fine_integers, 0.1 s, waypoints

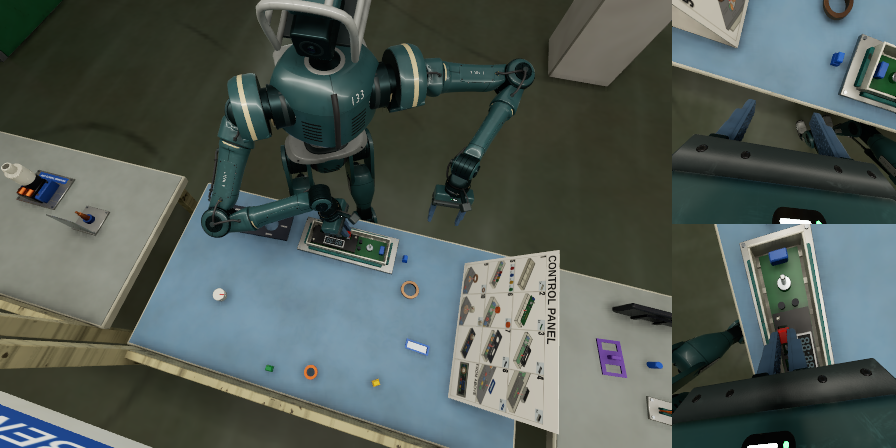R 324 -16 908, 19 32 -93, 87 -49 1, 11. L 369 300 930, 32 -14 -94, -42 -91 -1, 77. Base. Camera 698 -118 1873, -39 7 -92, 23 97 -2
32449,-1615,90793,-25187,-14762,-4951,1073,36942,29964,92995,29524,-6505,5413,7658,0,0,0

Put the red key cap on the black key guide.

32186,-1258,89378,-25159,-14703,-4993,671,36942,29895,93019,29521,-6493,5524,7658,4,-3,-1
